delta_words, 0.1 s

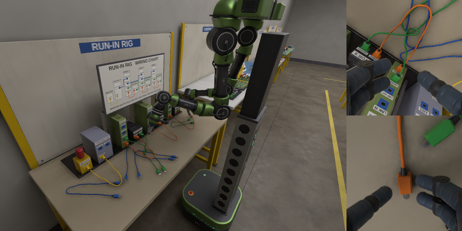R 222 801 1442, -2 99 12, -98 0 -20, 27, tips 0 -23 145, 12 22 147, -12 21 146. L -115 600 855, -29 91 30, -19 26 -95, 31, tips 0 24 145, 12 -23 147, -12 -23 146. Base. Camera 843, 2 50 87, 100 -5 0

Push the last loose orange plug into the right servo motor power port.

R left 1 down 22 tipaway 0 close 6t500504500i500495499m500496500 L right 0 close 1t500500500i500500500m500500500 B500500500
